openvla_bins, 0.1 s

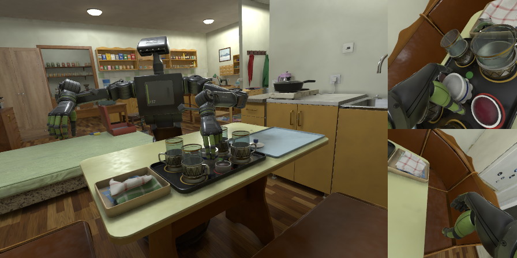R -494 22 806, 8 99 9, 12 8 -99, 60, tips 15 10 125, 21 84 125, 4 85 126, -12 84 122, -28 87 109. L 56 88 797, 8 97 24, -10 -23 97, 96, tips 15 8 124, 23 -104 125, 6 -101 125, -10 -41 63, -22 -40 57. Base. Camera 328, -7 -97 -23

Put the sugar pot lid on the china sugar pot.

128 128 128 128 128 128 159 128 128 128 128 128 128 128 128 128 128 128 128 128 128 128 128 126 128 128 128 128 253 128 128 128 128 128 128 128 128 128 128 128 128 128 128 128 128 128 128
